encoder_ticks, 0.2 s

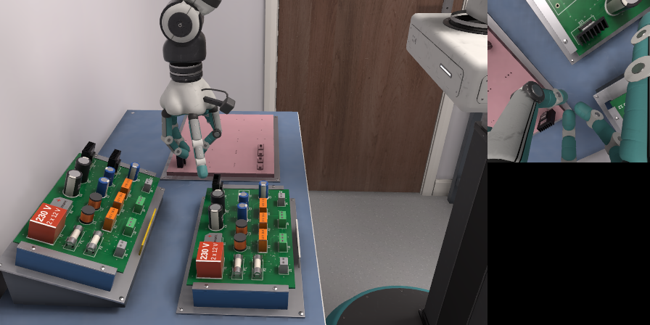R joints -7 45 100 3 35 3, 603 71 85, 0 3 -100, 100 1 0, 16, tips 0 -16 144, 109 -36 132, 9 13 144, -9 13 144, -110 -35 132. Torso joints 816. Base. Camera 455 846 516, 5 -86 -51, -100 -5 -1
1974,2556,3181,2084,2450,2084,16,0,-16,144,109,-36,132,9,13,144,-9,13,144,-110,-35,132,816,0,0,2048

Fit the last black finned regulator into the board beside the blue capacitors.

2027,2598,3127,2081,2464,2037,0,0,-7,139,103,-34,137,5,6,141,-5,6,140,-104,-33,137,816,0,0,2048
